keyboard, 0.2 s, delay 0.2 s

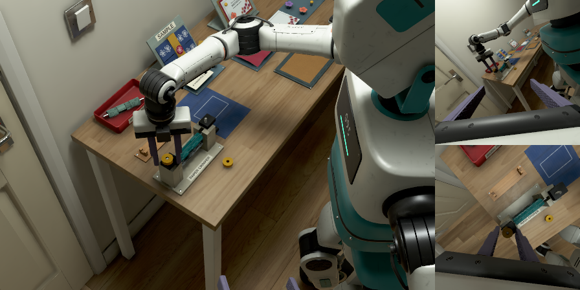R -129 1022 748, 0 100 0, 99 0 13, 44. L 74 897 364, -21 37 90, 95 30 10, 128. Base. Camera 1956, 0 79 61, 100 0 0

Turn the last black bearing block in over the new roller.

R> d4 r16 w7 q3
